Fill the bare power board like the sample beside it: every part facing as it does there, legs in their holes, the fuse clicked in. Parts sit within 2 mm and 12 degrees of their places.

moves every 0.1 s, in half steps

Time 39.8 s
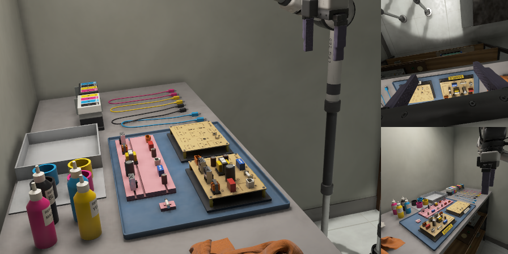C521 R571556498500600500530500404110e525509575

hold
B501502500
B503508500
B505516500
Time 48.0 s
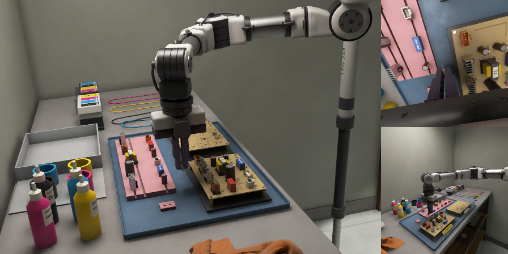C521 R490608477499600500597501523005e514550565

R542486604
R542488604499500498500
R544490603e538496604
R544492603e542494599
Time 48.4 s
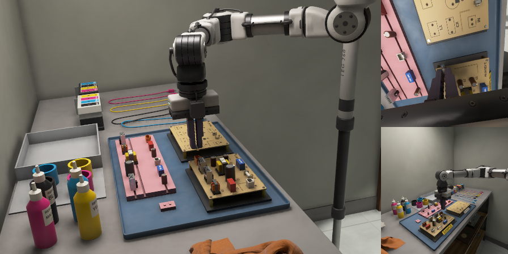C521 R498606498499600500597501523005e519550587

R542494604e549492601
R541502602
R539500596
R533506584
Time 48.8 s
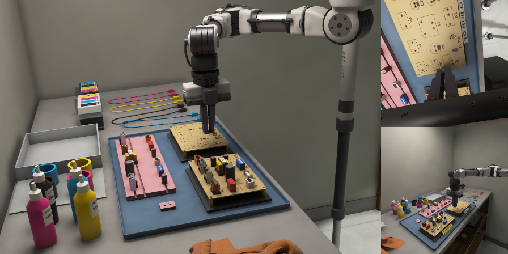C521 R506605519499600500597501523005e530550606

R528516566
R515522541
R509520520
R503512507
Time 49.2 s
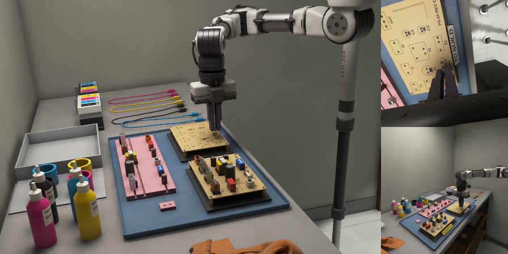C521 R510609529500600500597500523005e537552615

R501504502
hold
hold
R500506500
R498510501
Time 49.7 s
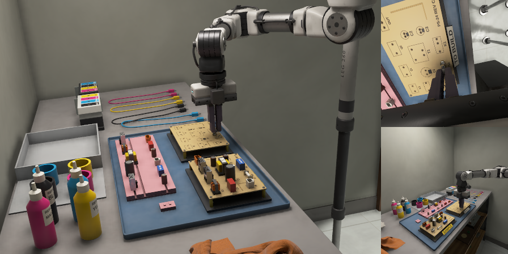C521 R510610529500600500597500523005e537552615

R498512501
R500508500
hold
hold
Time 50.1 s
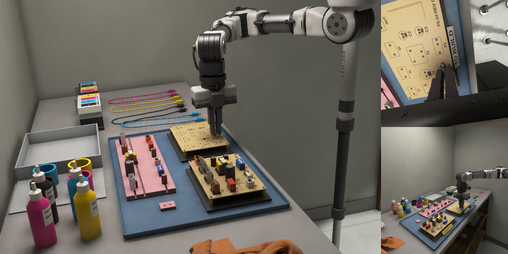C521 R510612529500600500597500523005e537553615

hold
R500504500
R500506500
R500510500
R500512500499500498500
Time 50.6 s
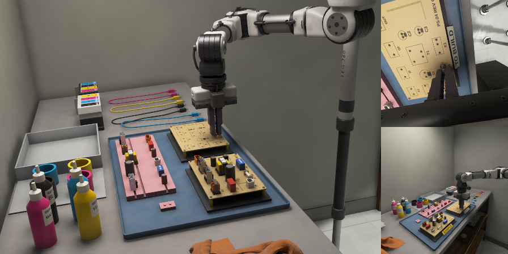C521 R510612529500600500597500523005e537554615

R500514500
R500518500
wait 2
R500514500
R500510500
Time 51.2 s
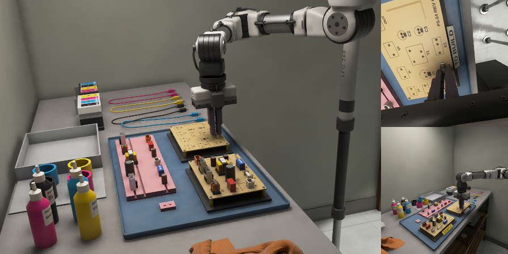C521 R510612529500600499597500523005e537554616

R500508500
hold
hold
R500502500
R500498500
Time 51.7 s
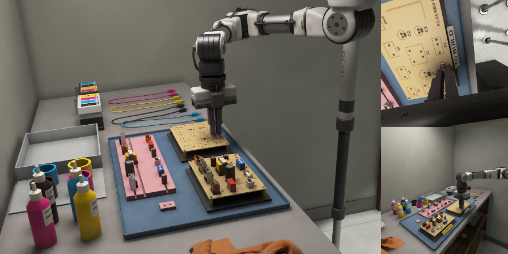C521 R510612529500600499597500523005e537554616

R500496500
hold
hold
hold
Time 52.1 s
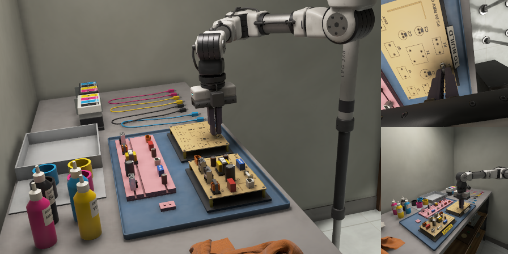C521 R510612529501600500597500523005e537554615

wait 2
R499500503
hold
R500500500
hold
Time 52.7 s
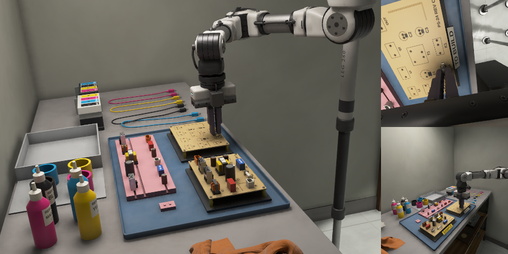C521 R510611529501600500597500523005e537554616

hold
hold
R500504500
R500508500
R500510500
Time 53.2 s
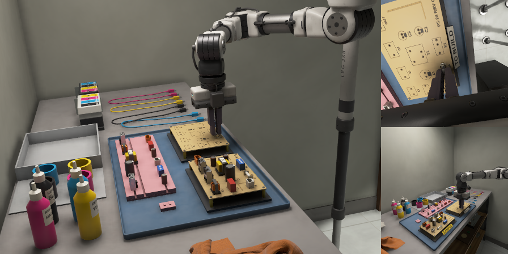C521 R510612529501600500597500523005e537554615

R500512500
R500514500
R500516500
R500516500
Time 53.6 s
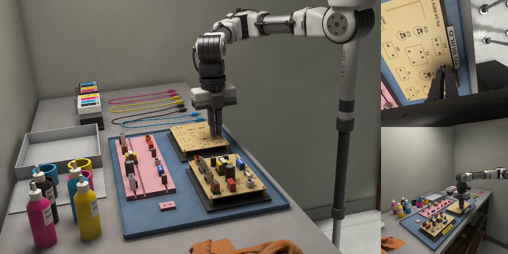C521 R510613529500600500597500523005e537555615

R500516500
hold
R500514500
R500508500
R500504500
R500502500
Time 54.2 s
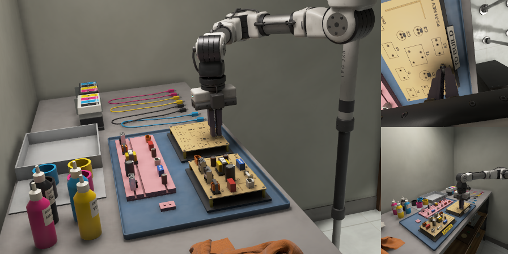C521 R510613529500600500597500523005e537555615

hold
hold
R500500500
R500498500
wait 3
R500500500500500500510
R500500500500500500508
hold
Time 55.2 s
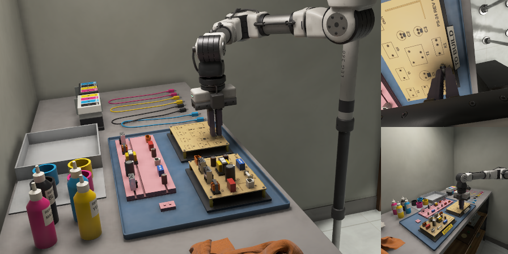C521 R510613529501600500597500523013e537555615

hold
hold
hold
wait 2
R497490499500500500512
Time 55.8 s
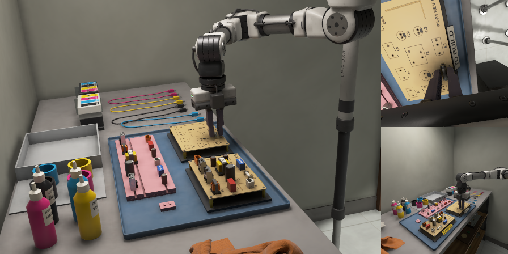C521 R510613529501600500597499523013e537555615

R491476495
R472466481e477474477
R452464464
R430474447
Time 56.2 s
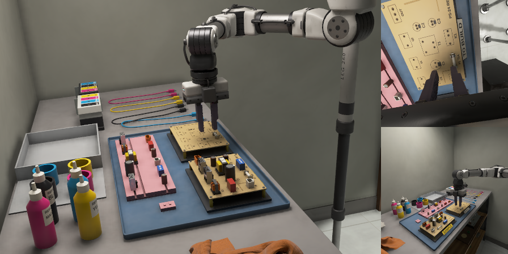C521 R503606524501600500597499523025e533551611

R418484439
R412498437e449494422
R412506436e453496420
R412512437e456496417
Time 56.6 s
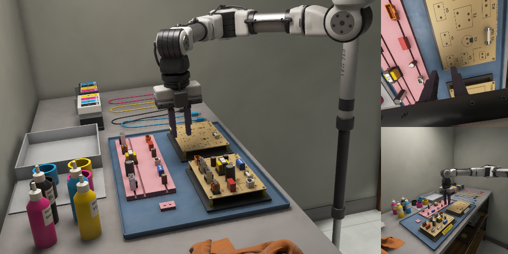C521 R486605511501600500597499523025e523549596

R418522439501500502500
R430526449
R447526462
R469528478
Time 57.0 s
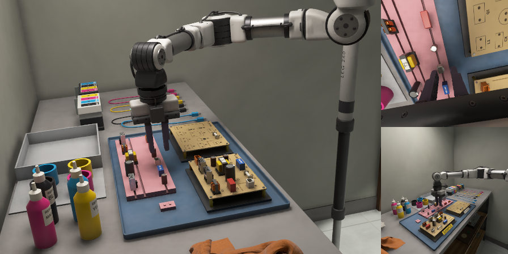C521 R473610501501600500597499523025e517552581

R485524491
R495516498
hold
hold
hold
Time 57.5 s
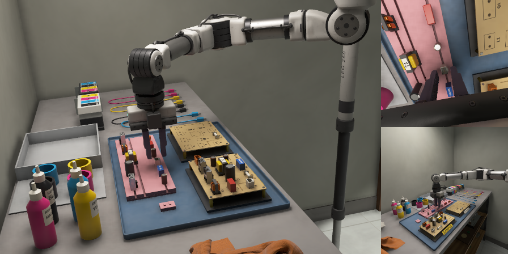C521 R472613501501600500597499523025e517553579

hold
R501510502
R501520502
R500522500
R500514500500500500485
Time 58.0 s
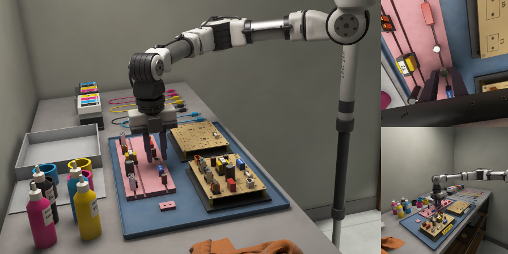C521 R472616501501600500597499523025e517555579

R500506500
R500504500
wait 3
R500502500500500500496
R500502500500500500505
hold
hold
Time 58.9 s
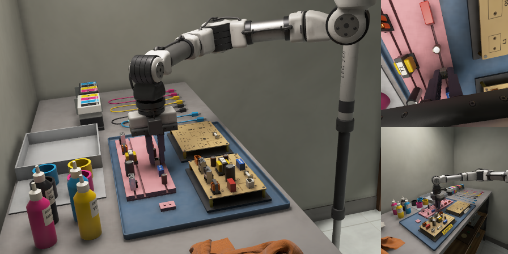C521 R472617501500600500597500523014e517556579

R500490500e502490504
R505478502e500480504
R524466511
R548464521
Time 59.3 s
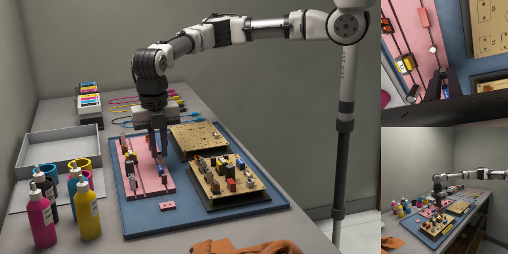C521 R475612502500600500597500523014e517553581

R568464532
R584474540e529490568
R594482542e532490569
R597484543e535492566
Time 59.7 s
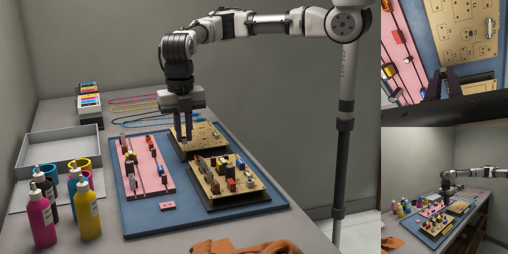C521 R492607510499600500597501523014e522550594

R594492542e535498561
R584492538
R570510531
R548516521
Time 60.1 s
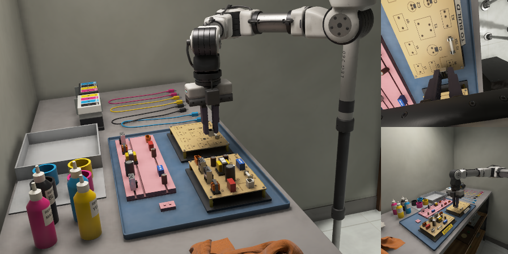C521 R508607518500600500597500523014e529550605

R526524511
R510522504
hold
R500504500
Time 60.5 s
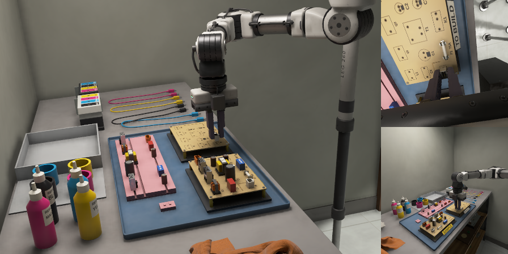C521 R510610519500600500597500523014e530553607

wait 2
R500502500
R499504498
R499508498
R500510500
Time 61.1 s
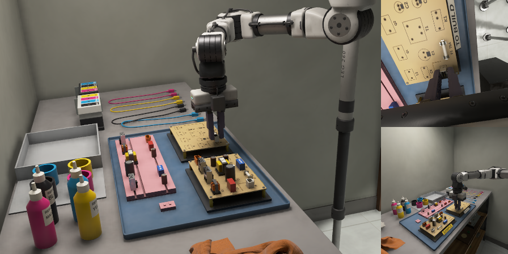C521 R510611519500600500597500523014e530553607

hold
hold
hold
R500504500
R500506500500500500510
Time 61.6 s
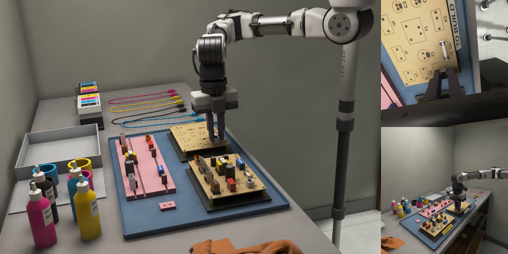C521 R510612519500600500597500523014e530554607

R500504500500500500506
hold
hold
hold
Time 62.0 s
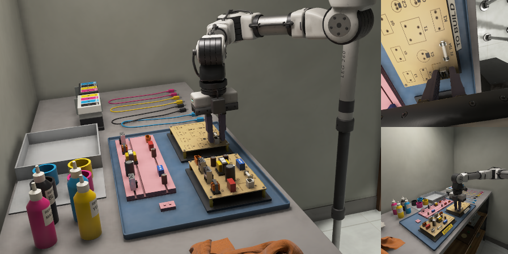C521 R510613519500600500597500523020e530554607

hold
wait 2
R496488502500500500506
R487478505
R462472518e505478507
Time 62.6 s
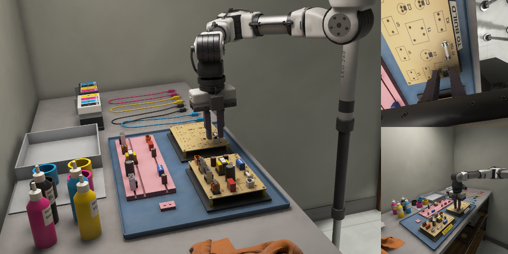C521 R508610519500600500597500523020e530553607

R433474531
R411480540
R401492544
R396496547
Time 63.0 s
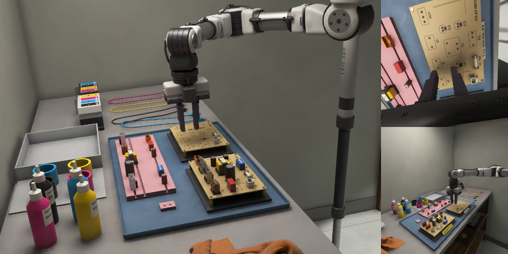C521 R490606527501600500597499523026e531551608

R397500548
R399504548e489496489
R401510544e486494482
R415518536
